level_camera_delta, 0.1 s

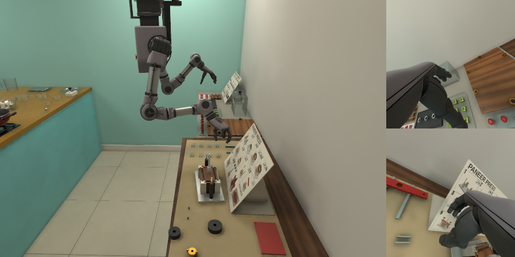R 170 628 1221, 3 99 -10, 89 -7 -45, 54, tips 15 12 125, 24 81 126, 5 81 126, -11 40 66, -27 37 59. L 123 452 1897, 0 100 0, -98 0 -20, 96, tips 15 12 123, 26 -105 124, 5 -106 125, -16 -106 122, -40 -102 103. Base. Camera 788, 0 41 91, 100 0 0

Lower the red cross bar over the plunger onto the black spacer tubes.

R500500499500500500500t500500500i500500500m500500500r500500500l500500500 L500500499500500500500t500500500 B501502508
